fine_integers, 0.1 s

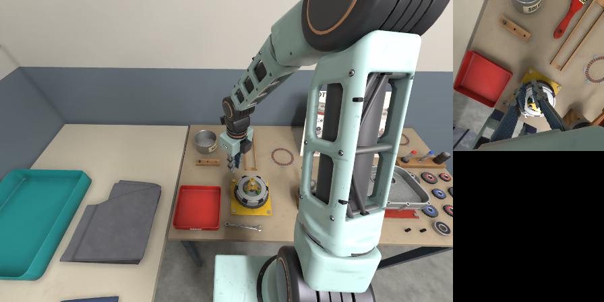R 424 115 146, 1 0 -100, 72 -69 0, 16. Base. Camera -3 137 753, 63 1 -77, 2 -100 0
42394,11483,14562,28909,12289,184,1594,0,0,0

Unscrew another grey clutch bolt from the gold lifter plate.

39201,7057,15451,28302,13742,68,1545,-12,11,-4
